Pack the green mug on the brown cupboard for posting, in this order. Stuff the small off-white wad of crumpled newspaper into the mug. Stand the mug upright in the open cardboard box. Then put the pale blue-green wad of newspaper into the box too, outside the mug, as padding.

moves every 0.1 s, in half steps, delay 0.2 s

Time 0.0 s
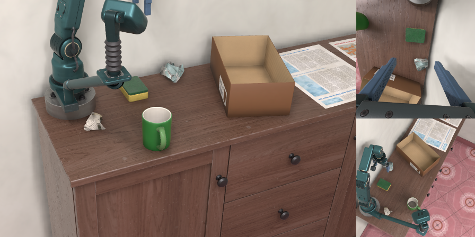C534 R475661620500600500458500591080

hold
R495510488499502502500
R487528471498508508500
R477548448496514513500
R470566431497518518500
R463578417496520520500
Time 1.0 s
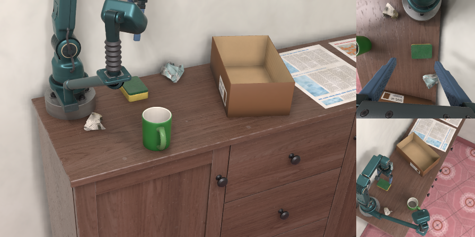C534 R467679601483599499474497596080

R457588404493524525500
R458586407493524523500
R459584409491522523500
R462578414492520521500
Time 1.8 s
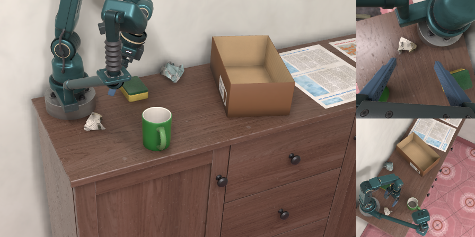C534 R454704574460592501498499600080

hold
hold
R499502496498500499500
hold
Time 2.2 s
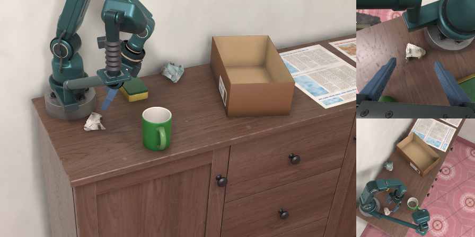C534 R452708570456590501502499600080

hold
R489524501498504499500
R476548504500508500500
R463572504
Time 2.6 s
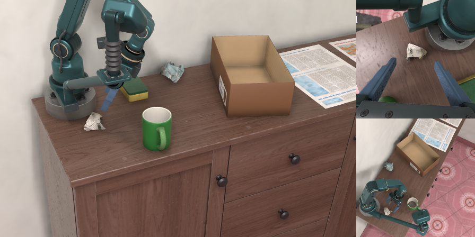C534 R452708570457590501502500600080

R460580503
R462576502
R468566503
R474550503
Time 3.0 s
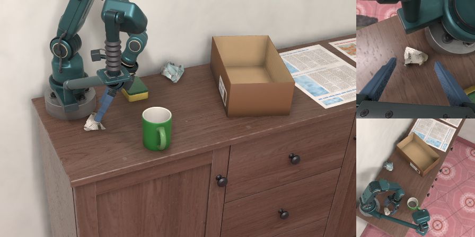C534 R446722571456590502505500600080

R481538501
R487524501
R494512500
hold
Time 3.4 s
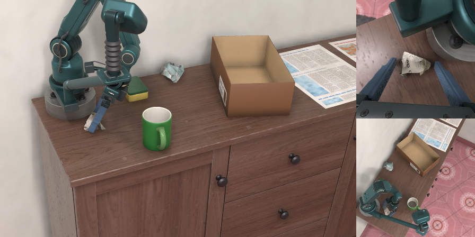C534 R443727571456590502505500600080

hold
hold
R500500500500500500460
R500500500500500500460
R500500500500500500460
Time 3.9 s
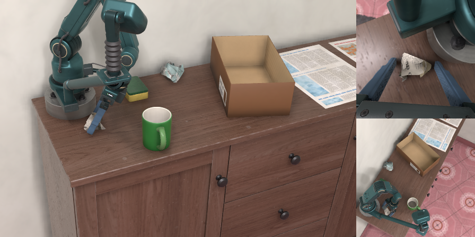C534 R442728571457590502505500600061

R500500500500500500490
R504488499500500500490
R509466498500500500490
R520442497500500500490
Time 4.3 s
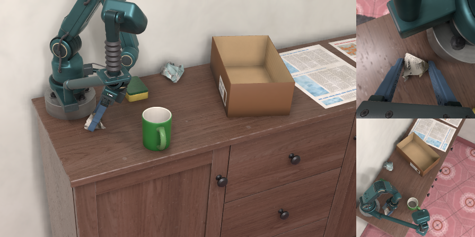C534 R443727571457590502505500600049

R529424494500500500490
R538420492500500500490
R543424489500500500490
R536440490
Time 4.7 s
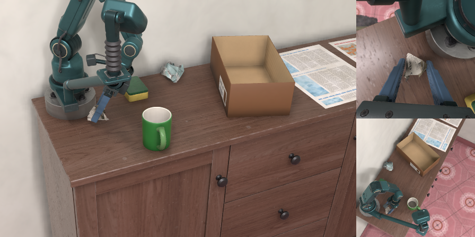C534 R446717570457590502505500600041

R523462492
hold
hold
R502500501500500500490
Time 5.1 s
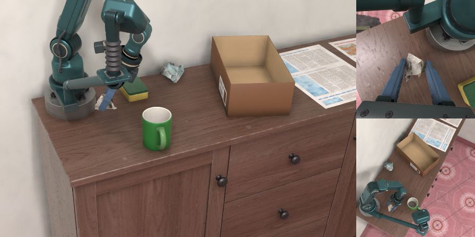C534 R451710569457590502505500600039

R500500500
R502498501
R507482498498506491500
R519462493495512480500
R538448484494516469500
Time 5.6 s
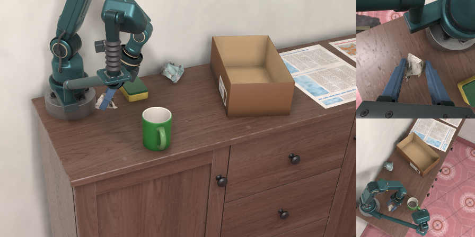C534 R451709569457590502505500600038

R560444473493520465500
R586450462494520463500
R605458451494520463500
R613468447493518465500
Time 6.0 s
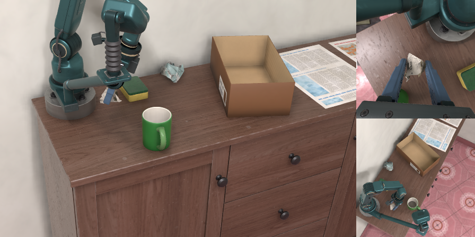C534 R458702566472596503514501599038

R611478446494516469500
R602486450495514476500
R590492455495510480500
R575496463497508482500
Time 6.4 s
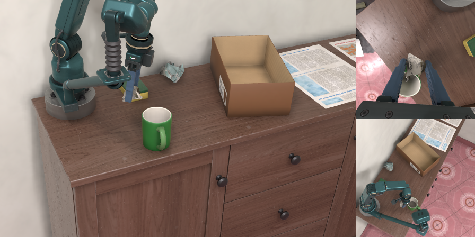C534 R477696556491600501525501597038

R561500470498506487500
R539500480498504491500
hold
hold
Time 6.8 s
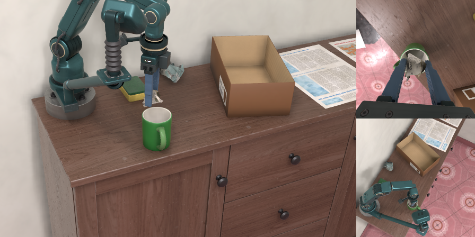C534 R487696551499600500529500596038

hold
hold
R499520502
R498538501
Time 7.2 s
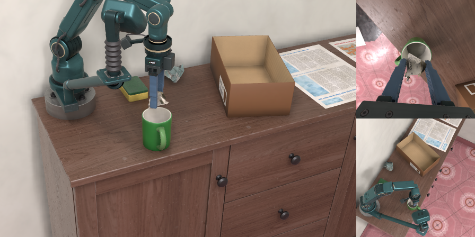C534 R488696551500600500529500596038

R498552501
R498558501
R500558500500500500504
R500558500
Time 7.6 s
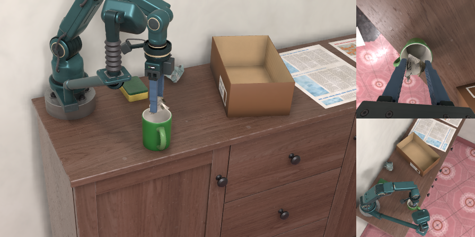C534 R488702551500600500529500596037

R500550500
R500542500
R500528500
hold
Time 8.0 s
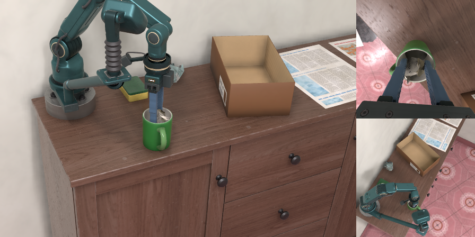C534 R488711551500600500529500596036

hold
hold
hold
R500500500500500500514
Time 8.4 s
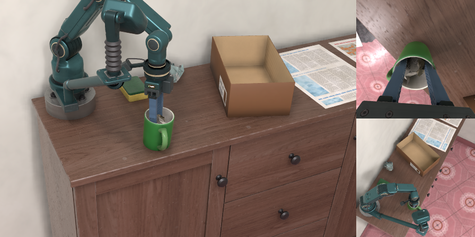C534 R488713551500600500529500596036

R500500500500500500507
hold
hold
hold
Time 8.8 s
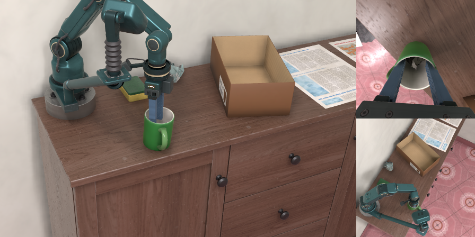C534 R488713551500600500529500596042

hold
hold
R500500500500500500490
R500500500500500500490
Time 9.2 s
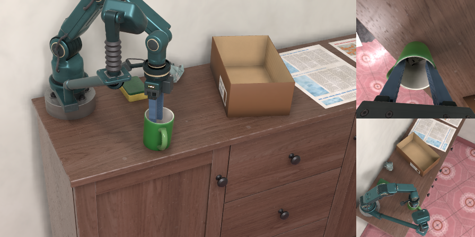C534 R488713551500600500529500596039

hold
hold
R500494500498504499500
R502484499495510495500
R504470499491518489503
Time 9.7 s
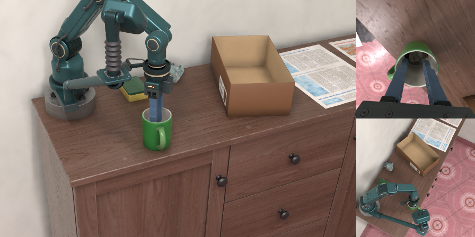C534 R488713551500600500529500596032

R508460500485524481500
R509458505481530478500
R512460508480532476500
R513466512480534476500
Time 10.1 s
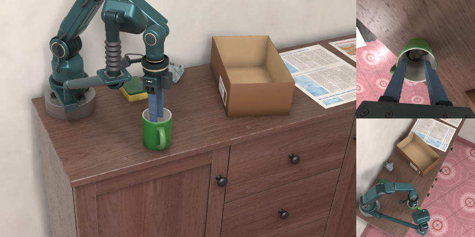C534 R489708551506600494539503592035

R516472515480534476500
R518480518480534476500
R519490520480536474500
R520498518479536473500
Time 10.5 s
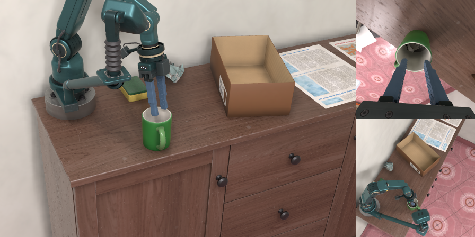C534 R491703553517596480556508583035

R519508514480536474500
R518516509480534474500
R518524503480534474500
R516528501482532474500
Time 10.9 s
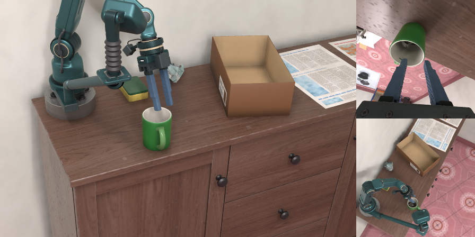C534 R494703555525589462574508567035

R516532496484528477500
R512532495487524480500
R510532493490520483500
R509526492492516485500
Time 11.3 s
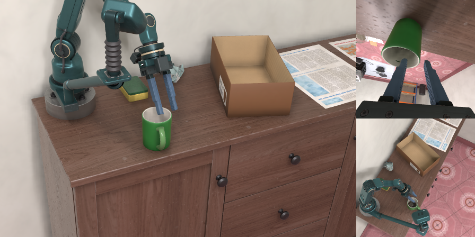C534 R496707554528582450583505555035

R507522491493512488500
R506516493496508491500
R503510497
hold
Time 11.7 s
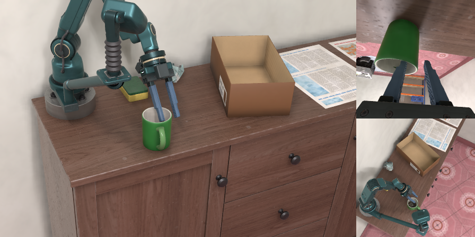C534 R498712553529577443588501547035

R500502500500502500500
R500500500
hold
hold
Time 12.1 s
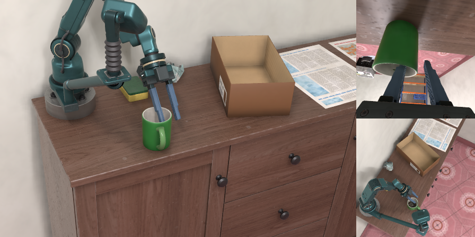C534 R498712553529577443589500546035

hold
R500500500500500500465
hold
hold
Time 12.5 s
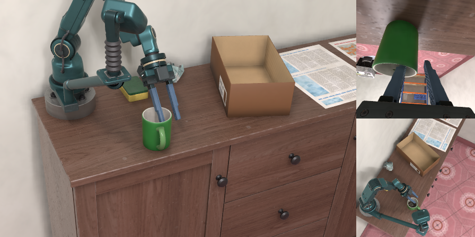C534 R498712553529577443589500546017

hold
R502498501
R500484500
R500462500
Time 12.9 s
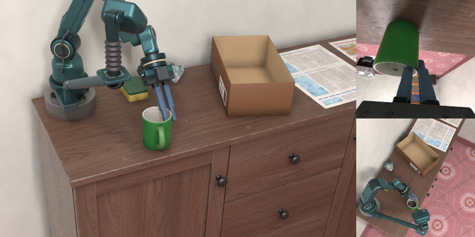C534 R498712553529577443589501546010

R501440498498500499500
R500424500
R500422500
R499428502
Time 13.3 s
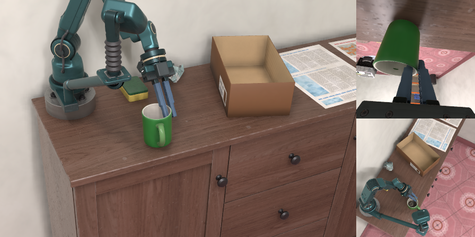C534 R498704553529576442589500546011

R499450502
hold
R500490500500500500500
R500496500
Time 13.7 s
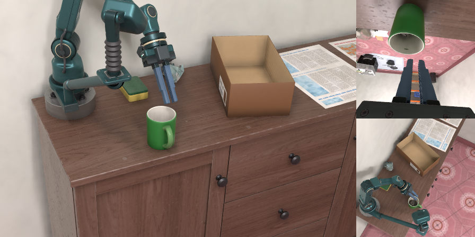C534 R498695553529576442589500546011

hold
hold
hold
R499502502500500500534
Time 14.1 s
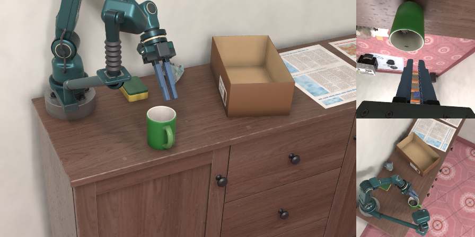C534 R498695553529576442589500546000

R502514509
R502530513500498500500
R506550514
R509564513500496500500
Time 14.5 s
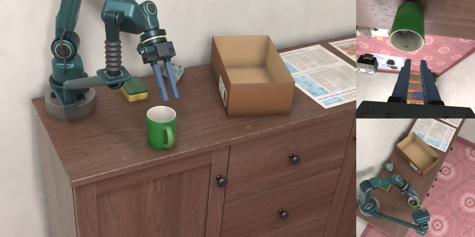C534 R498696554529576442589500546034

R511570505500496500500
R511570499
R508560494
R506546493502498501500
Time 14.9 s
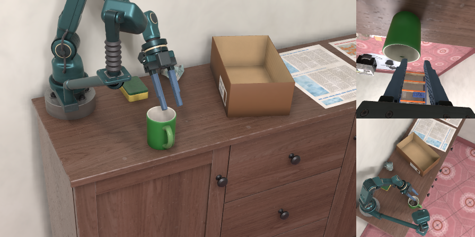C534 R500707555530576442588501547034

R503528497
R502514499
hold
hold
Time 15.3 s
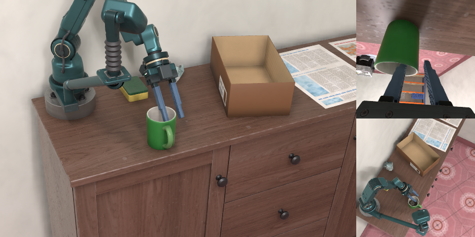C534 R500713554531576443588500548034

hold
R500500500500500500466
hold
hold
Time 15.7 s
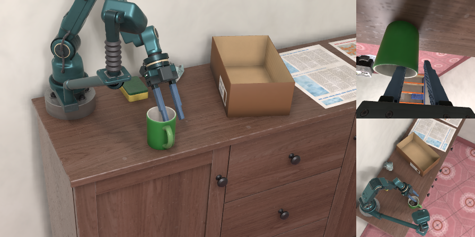C534 R501713554531576443588500548022

hold
R500498500
R500482500
R500460500
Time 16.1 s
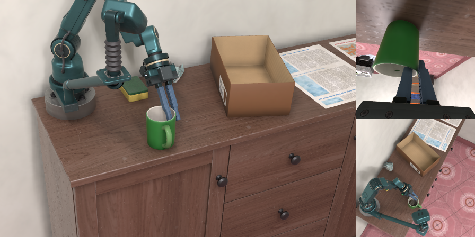C534 R500713554530577443588501548010

R501438498
R500422500
R500420500
R499428502
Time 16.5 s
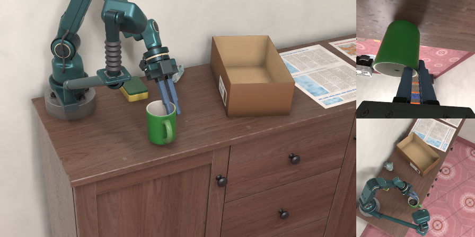C534 R500703554531577443588500548010

R499450502
R499472502
hold
hold
